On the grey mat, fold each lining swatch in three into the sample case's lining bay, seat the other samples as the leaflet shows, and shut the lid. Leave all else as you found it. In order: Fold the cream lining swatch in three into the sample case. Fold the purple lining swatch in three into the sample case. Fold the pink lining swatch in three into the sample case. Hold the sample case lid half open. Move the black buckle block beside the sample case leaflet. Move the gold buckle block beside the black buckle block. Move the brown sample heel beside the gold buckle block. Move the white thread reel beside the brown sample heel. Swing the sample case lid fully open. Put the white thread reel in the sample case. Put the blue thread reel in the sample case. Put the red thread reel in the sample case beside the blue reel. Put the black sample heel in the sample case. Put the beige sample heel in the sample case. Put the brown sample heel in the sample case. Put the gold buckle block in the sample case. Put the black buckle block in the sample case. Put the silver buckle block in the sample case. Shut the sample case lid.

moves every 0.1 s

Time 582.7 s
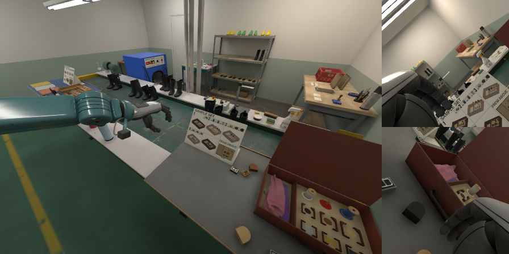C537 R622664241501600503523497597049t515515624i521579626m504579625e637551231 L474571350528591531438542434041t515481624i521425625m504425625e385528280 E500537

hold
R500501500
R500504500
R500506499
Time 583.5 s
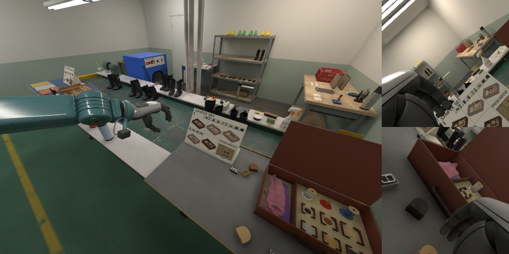C537 R622667240501600503523497597049t515515624i521579626m504579625e636554233 L474571350528591531438542434041t515481624i521425625m504425625e385528280 E500537

R500506501
R500506500
R500505500
R500506500
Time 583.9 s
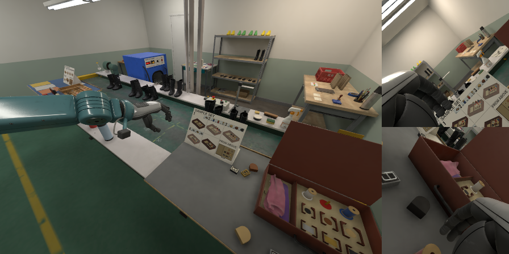C537 R622670240501600503523497597049t515515624i521579626m504579625e635557235 L474571350528591531438542434041t515481624i521425625m504425625e385528280 E500537

R500506500
R500506500
R500506500
R500505500e499505499
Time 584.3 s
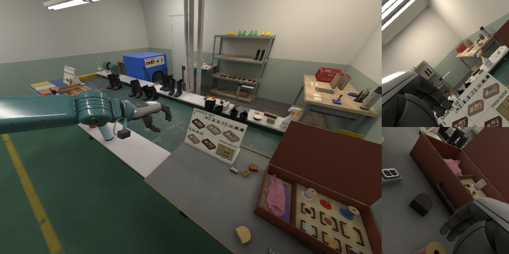C537 R622672240501600503523497597049t515515624i521579626m504579625e635560236 L474571350528591531438542434041t515481624i521425625m504425625e385528280 E500537

R500505500e499505498
R500506499e499504499
R500506500
R500506500
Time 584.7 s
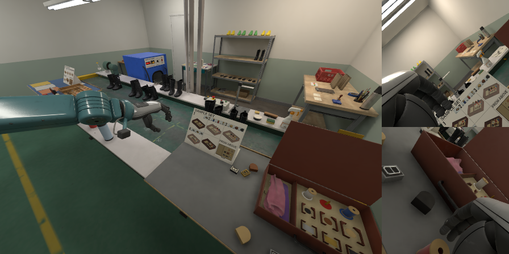C537 R622675240501600503523497597049t515515624i521579626m504579625e634562236 L474571350528591531438542434041t515481624i521425625m504425625e385528280 E500537

R500505500
R500505500
R500506500
R500506500
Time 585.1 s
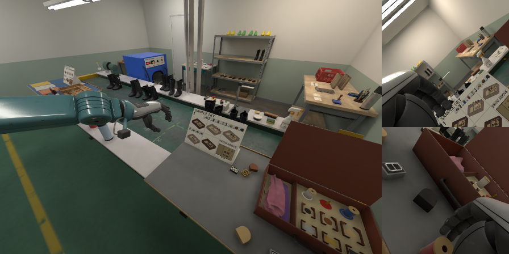C537 R622677240501600503523497597049t515515624i521579626m504579625e633565237 L474571350528591531438542434041t515481624i521425625m504425625e385528280 E500537

R500506500
R500506500e498505498
hold
hold
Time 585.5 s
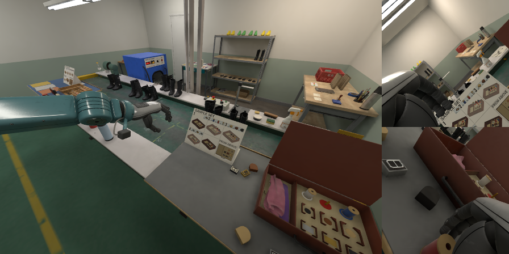C537 R622680240501600503523497597049t515515624i521579626m504579625e633567236 L474571350528591531438542434041t515481624i521425625m504425625e385528280 E500537

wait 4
R501500500
hold
hold
hold
Rt500503500i500499500
Rt501508499i500496499m500498499
Rt500504500i500495500m500496500
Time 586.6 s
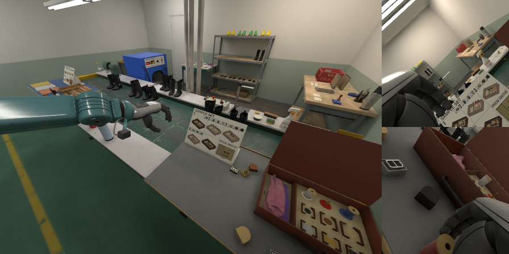C537 R622679240501600503523497597043t515519624i521577625m504578625e633567236 L474571350528591531438542434041t515481624i521425625m504425625e385528280 E500537

Rt500503500i500498500m500498500
Rt500499500
Rt500501500i500499500
Rt500505499i500495499m500498499
Rt500502500i500496500m500496500
Rt500503500i500498500m500499500
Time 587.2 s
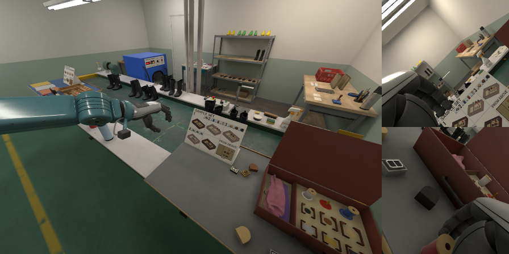C537 R622679240501600503523497597035t515523624i521572625m504575625e633567236 L474571350528591531438542434041t515481624i521425625m504425625e385528280 E500537

Rt500499501m500500501
Rt500501500i500499500m500500501
Rt500506499i500495499m500497500
Rt500502500i500498500m500496500
Rt500502500m500499499
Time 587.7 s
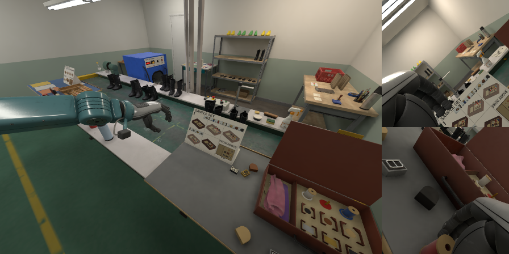C537 R622679240501600503523497597030t515526624i521569625m504572625e633567236 L474571350528591531438542434041t515481624i521425625m504425625e385528280 E500537

Rt500506499i500497500m500498499
Rt501508498i500495499m500498499
Rt500505499i500497499m500498500
Rt500504499i500496499m500498500
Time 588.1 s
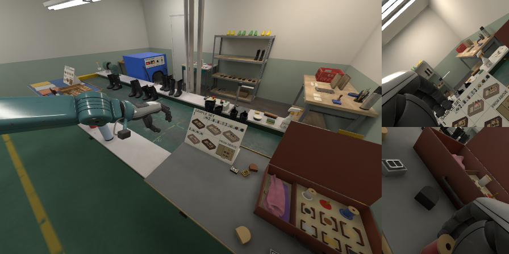C537 R622679240501600503523497597026t515528623i521568625m504571625e633567236 L474571350528591531438542434041t515481624i521425625m504425625e385528280 E500537

Rt500506499i500495499
Rt501508499i500494499m500497500
hold
Ri499494499m500497499
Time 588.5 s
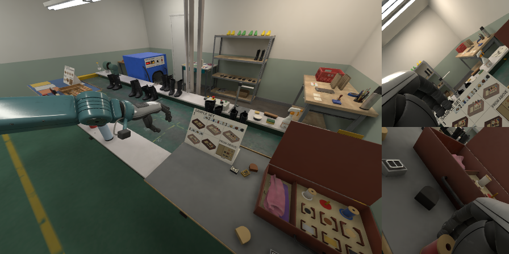C537 R622679240501600503523497597025t515528624i522568625m504570625e633567236 L474571350528591531438542434041t515481624i521425625m504425625e385528280 E500537

Rt501509498i499493499m500496499
hold
hold
hold
R500493500
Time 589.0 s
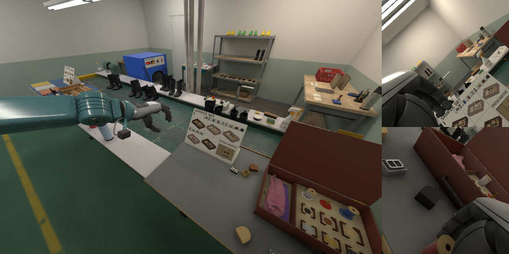C537 R622679240501600503523497597025t515528624i521567625m504570625e633567236 L474571350528591531438542434041t515481624i521425625m504425625e385528280 E500537

R500485500e506484491
R500481501500501500500e507479488
R500479501e506478490
R501478502500501500500
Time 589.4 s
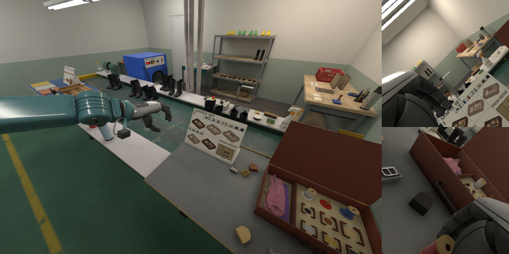C537 R622672241501600503524497597025t515528624i521567625m504570625e635559232 L474571350528591531438542434041t515481624i521425625m504425625e385528280 E500537

R502478502
R502478503501501500500
R502479504501502500500
R504479506500504500500
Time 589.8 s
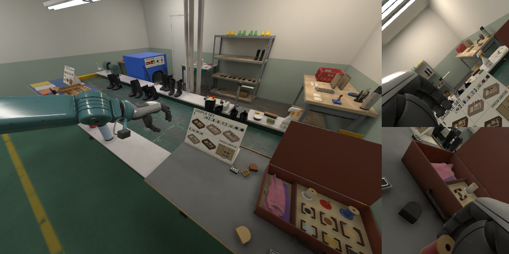C537 R623662242501600504526496596025t515528624i521567625m504570625e637549229 L474571350528591531438542434041t515481624i521425625m504425625e385528280 E500537

R506480510500506500500
R511480518500508500500
R516480525500509500500
R519483531500509500500
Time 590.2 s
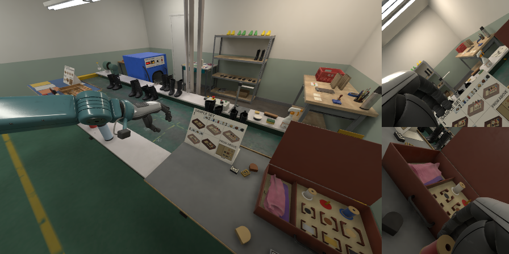C537 R628653249502600503536496593025t515528624i521567625m504570625e637538226 L474571350528591531438542434041t515481624i521425625m504425625e385528280 E500537

R521486535501510500500
R523491535501510500500
R523496535500511500500
R524499537500512500500
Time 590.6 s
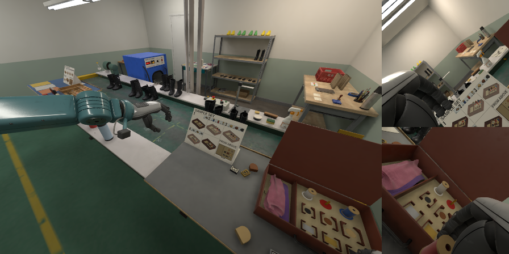C537 R637649264502600503550496586025t515528624i521567625m504570625e636534225 L474571350528591531438542434041t515481624i521425625m504425625e385528280 E500537

R525500538500512500500t501511497i500493498
R526500539500512500500
R526499541500513500500t501512497i500492498m500495499
R526499541501513500500t501514496i499491497
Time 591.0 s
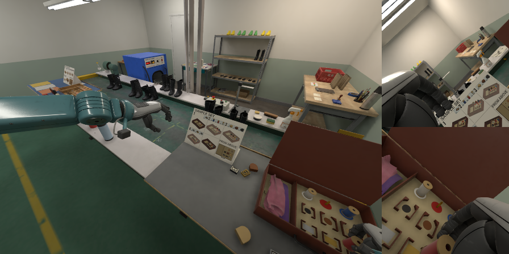C537 R648649281502600502565497576025t515528624i521567625m504570625e637538229 L474571350528591531438542434041t515481624i521425625m504425625e385528280 E500537

R527500540501512499500i499490497
R526500538500512499500m501495498
R524500536500512500500
R522500534500511500500
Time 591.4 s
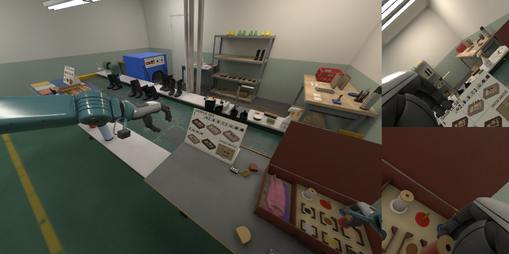C537 R659649298503600503578496563024t515528624i521567625m504569625e637546235 L474571350528591531438542434041t515481624i521425625m504425625e385528280 E500537

R521500531500510499500
R519501528500509499500
R518502526500507500500
R516503524500506500500
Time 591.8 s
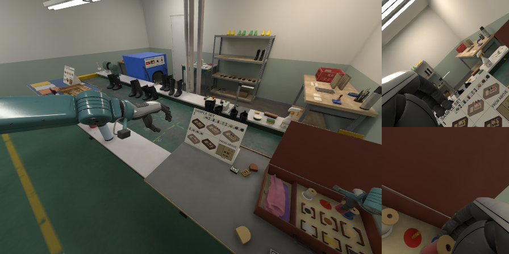C537 R668650311503600502585497552024t515528624i521567625m504569625e635555242 L474571350528591531438542434041t515481624i521425625m504425625e385528280 E500537

R515504521500505499500
R513505519500505499500
R512505518501505499500t501510498i500494499m500497499
R510505516501504500500t501510497m500496499
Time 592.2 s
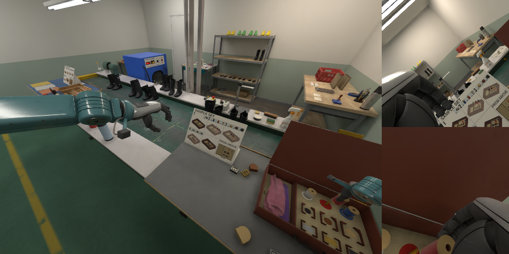C537 R674652319503600502589496545025t515528624i521567625m504569625e632563250 L474571350528591531438542434041t515481624i521425625m504425625e385528280 E500537

R508504513500503500500
R505502507m500496499
R502500502500501499500t501510498
hold
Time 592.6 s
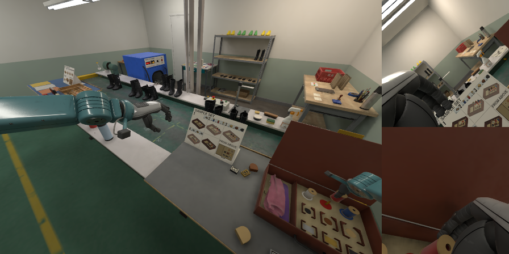C537 R676653323503600501591496542025t515528624i521567625m504569625e629566254 L474571350528591531438542434041t515481624i521425625m504425625e385528280 E500537

R500500500
hold
R501503500
R501505501
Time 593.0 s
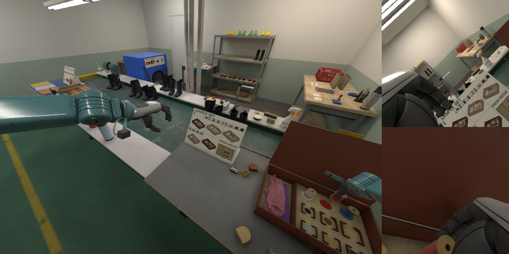C537 R676653323504600502591496542025t515528624i521567625m504569625e629566255 L474571350528591531438542434041t515481624i521425625m504425625e385528280 E500537

R501506501
R501505501
R501505500
R501506500
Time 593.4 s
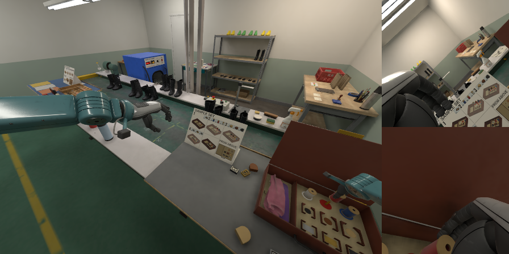C537 R677656323504600502591496542025t515528624i521567625m504569625e628568256 L474571350528591531438542434041t515481624i521425625m504425625e385528280 E500537

R500506501
R500505501
R500505500499500499500
R500506500
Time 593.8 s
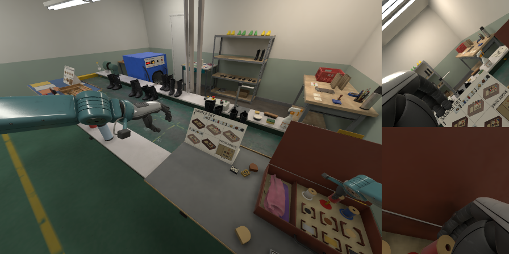C537 R677658323504600501591496542025t515528624i521567625m504569625e626570258 L474571350528591531438542434041t515481624i521425625m504425625e385528280 E500537

R500506500
R501506500
R500506500
R499506500
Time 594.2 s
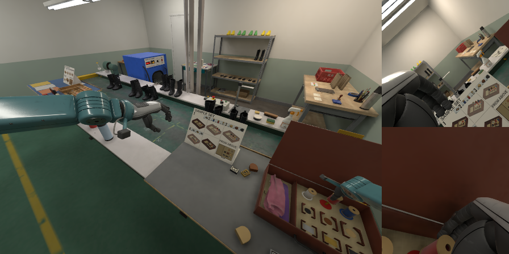C537 R677661323504600501591496542025t515528624i521567625m504569625e625573259 L474571350528591531438542434041t515481624i521425625m504425625e385528280 E500537

R500505500
R501505500
R500506500
R500506500
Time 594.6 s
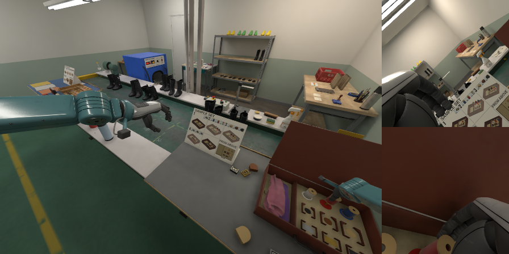C537 R677663323504600501591496542025t515528624i521567625m504569625e623574260 L474571350528591531438542434041t515481624i521425625m504425625e385528280 E500537

R501506500
R500506500
R500506500
R501506500
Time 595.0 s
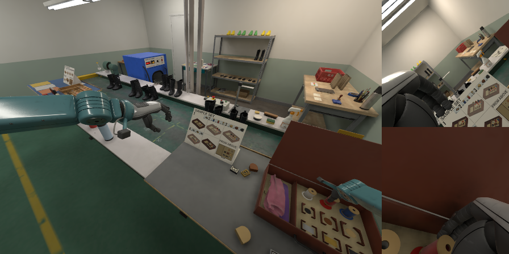C537 R677666323504600501591496542025t515528624i521567625m504569625e621577262 L474571350528591531438542434041t515481624i521425625m504425625e385528280 E500537

R500506500
R500506500
R501506500t502510497
R500506500
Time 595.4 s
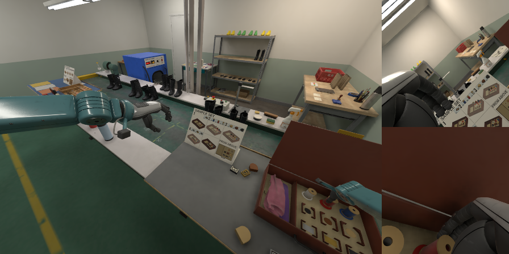C537 R677668323504600501591496542025t515528624i521567625m504569625e619579264 L474571350528591531438542434041t515481624i521425625m504425625e385528280 E500537

R500505500
R500506500
R501505500
R500504500
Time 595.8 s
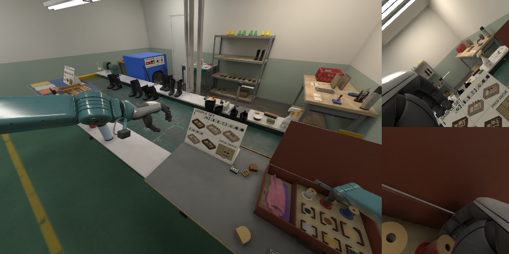C537 R677671323504600501591496542025t516528624i521567625m504569625e616582266 L474571350528591531438542434041t515481624i521425625m504425625e385528280 E500537

R500503500
R500500500t501513497i499492498m500496499
hold
hold
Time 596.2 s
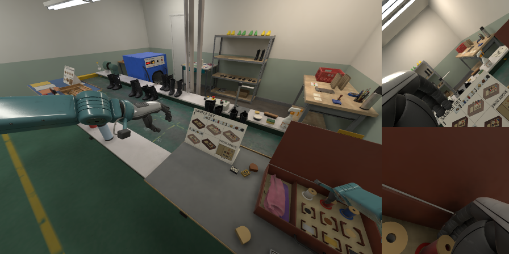C537 R677671323505600501591496542025t516528624i521567625m504569625e616582266 L474571350528591531438542434041t515481624i521425625m504425625e385528280 E500537

hold
hold
hold
Rt500507498i500496499m500498499
R501500500t500501500i500499500m500499500
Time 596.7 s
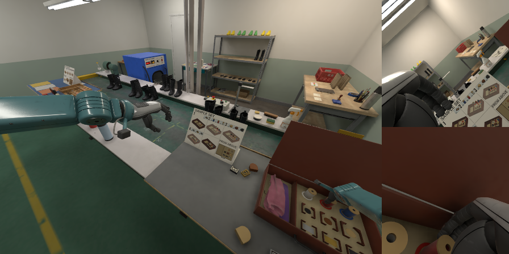C537 R677671323504600501591496542025t516528624i521567625m504569625e616582266 L474571350528591531438542434041t515481624i521425625m504425625e385528280 E500537

Rt500499500i500501500m500501500
Rt500499500i500502500m500502500
Rt500498500i500502500m500503500
Ri500502500
Rm501500500
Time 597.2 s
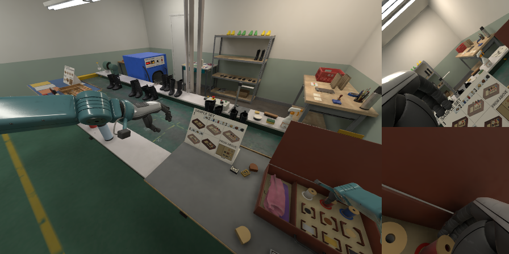C537 R677671323505600501591496542031t516525624i521569625m504572625e615582266 L474571350528591531438542434041t515481624i521425625m504425625e385528280 E500537

Rm500499500
Rt500496500i500503500m500501500
Rm500502500
Rt499497500
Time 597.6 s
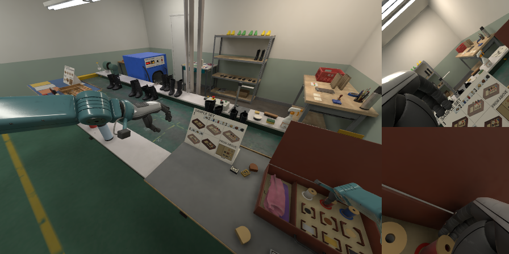C537 R677671323505600501591496542036t516521624i521573625m504573625e615582266 L474571350528591531438542434041t515481624i521425625m504425625e385528280 E500537

Rt499498500i500501500
Rt499497500i500503500m500503500
hold
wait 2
R500498501t500499500
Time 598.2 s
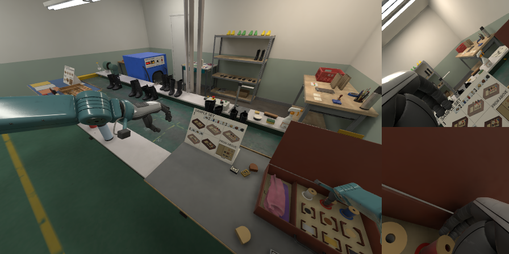C537 R677671323505600501591496542042t515519624i521576625m504576625e615582266 L474571350528591531438542434041t515481624i521425625m504425625e385528280 E500537

R500494501
R500490500
R500488499
R500487499
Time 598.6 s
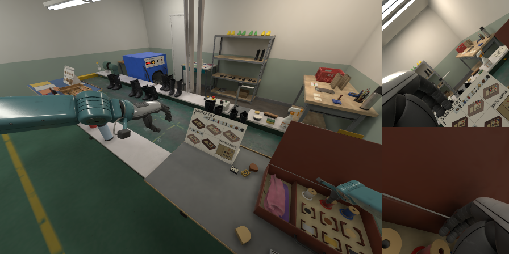C537 R677666323505600501591495542043t515518624i521576625m504576625e620578263 L474571350528591531438542434041t515481624i521425625m504425625e385528280 E500537

R500487500
R499487500
R499486500
R499486499
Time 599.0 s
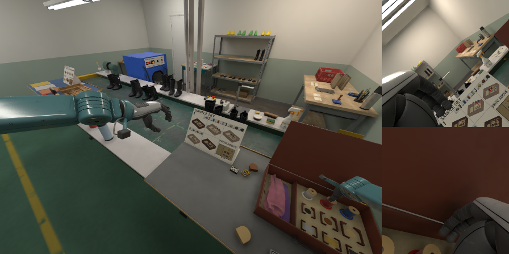C537 R677660323505600501591495542043t515518624i521576625m504576625e625573259 L474571350528591531438542434041t515481624i521425625m504425625e385528280 E500537

R499487499
R499490499
R500494500
hold
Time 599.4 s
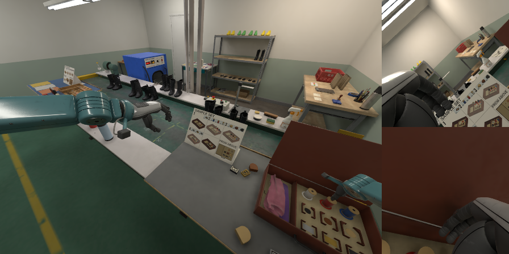C537 R677657323505600501591495542043t515518624i521576625m504576625e627570256 L474571350528591531438542434041t515481624i521425625m504425625e385528280 E500537

hold
hold
R499496500
R498493499
R496491497500496501500
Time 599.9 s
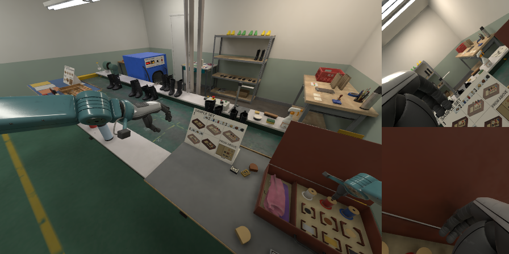C537 R676655323504600501590496543043t515518624i521576625m504576625e628568255 L474571350528591531438542434041t515481624i521425625m504425625e385528280 E500537

R493492495500493501500
R489492490500491500500
R484493485500490500500
R478494480500489501500
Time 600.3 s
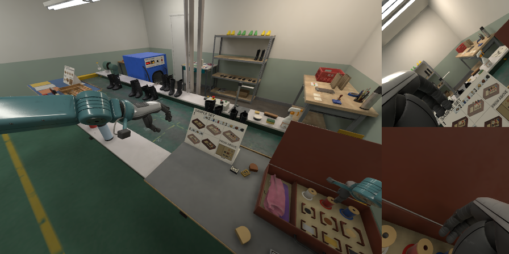C537 R670651318504600501584496555043t515518624i521576625m504576625e632562248 L474571350528591531438542434041t515481624i521425625m504425625e385528280 E500537

R474494478500489501500
R471495476500489501500
R470497474500489501500t500499500i500501500m500501500
R470498474501489501500
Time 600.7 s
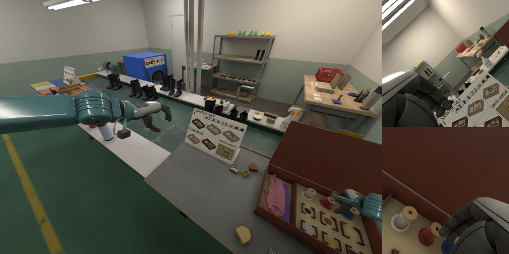C537 R658649307503600502573496568043t515518624i521576625m504576625e636552239 L474571350528591531438542434041t515481624i521425625m504425625e385528280 E500537

R470499475500488501500t500498500i500502500m500502500
R467501473500487501500m500501500
R464502471500487501500t500498500i500502500m500502500
R462503469500487500500
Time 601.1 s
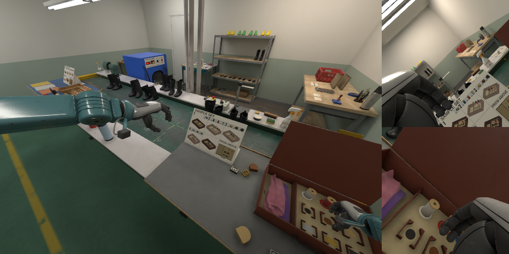C537 R643650295502600503559496581047t515516624i521578625m504578625e637544234 L474571350528591531438542434041t515481624i521425625m504425625e385528280 E500537

R461503468500486500500t500498500i500502500m500502500
R461504469500486500500t500498500
R463505471501487500500t500498500i500502500m500502500
R468505474501487500500t500498500
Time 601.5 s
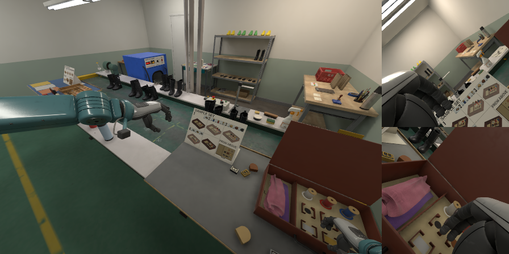C537 R627652282502600505542495591051t515514624i521580625m504580625e637541231 L474571350528591531438542434041t515481624i521425625m504425625e385528280 E500537

R473505477500487500500t500498500i500502500
R479506480500489500500m500501500
R483507483500492501500
R486508486500494501500
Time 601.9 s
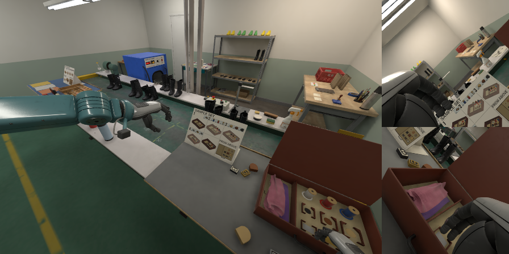C537 R618654274501600506528494596054t515512624i521581625m504581625e637542231 L474571350528591531438542434041t515481624i521425625m504425625e385528280 E500537

R487510488500495500500
R489512489500496500500
R491513490500496500500
R493513491499496500500
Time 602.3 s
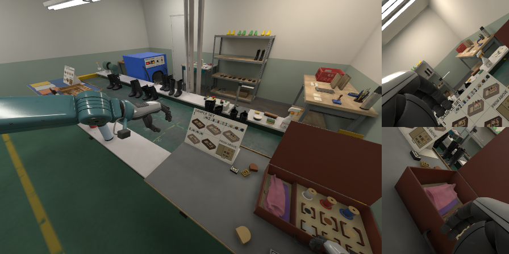C537 R613659269501600506522494597054t515512624i521581625m504581625e637547232 L474571350528591531438542434041t515481624i521425625m504425625e385528280 E500537

R493514493499496500500
R495513495500497500500
R496512495500497500500
R497512496500497500500
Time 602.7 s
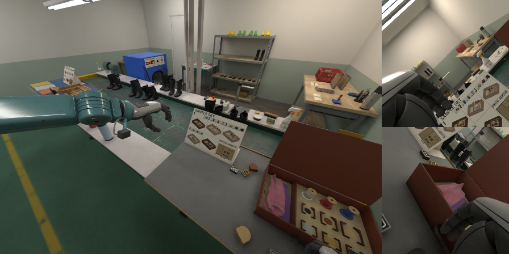C537 R611665267500600505517495598054t515512624i521581625m504581625e636552232 L474571350528591531438542434041t515481624i521425625m504425625e385528280 E500537

R497511497500498500500
R499506499500499500500
hold
hold
hold
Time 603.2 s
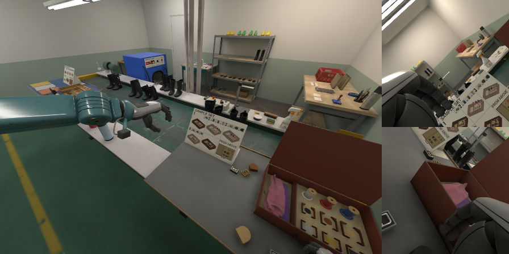C537 R611667266500600505515495599054t515512624i521581625m504581625e636555233 L474571350528591531438542434041t515481624i521425625m504425625e385528280 E500537

R501502500
R501505501
R500506501
R500505501
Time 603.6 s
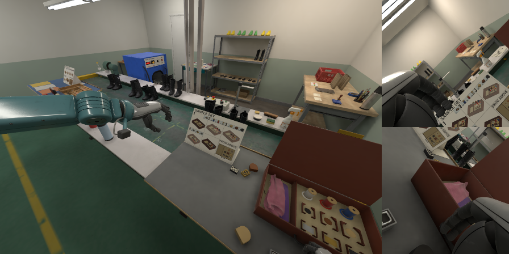C537 R611669267500600505515495599054t515512624i521581625m504581625e636556233 L474571350528591531438542434041t515481624i521425625m504425625e385528280 E500537

R500505501501500500500t500501500i500499500m500499500
R500506501
R501506501
R501506501500500499500
